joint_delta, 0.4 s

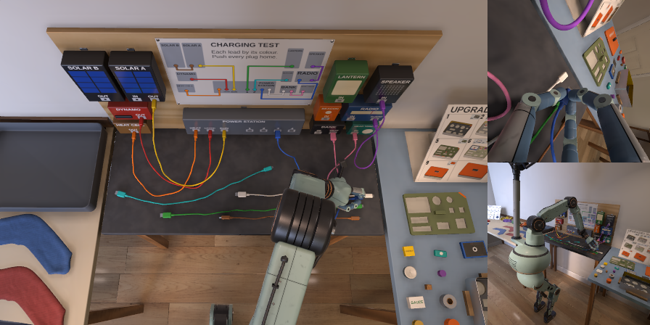R joints 12 51 97 90 -48 31, 498 -316 813, 10 -80 -59, -83 -40 40, 8, tips 0 -13 147, 7 4 144, -10 10 147. Torso joints 263. Base. Camera 178 31 1877, 35 2 -94, 9 -100 1

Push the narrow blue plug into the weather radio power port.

R520515464507508472492t500506497i500500500m504492497
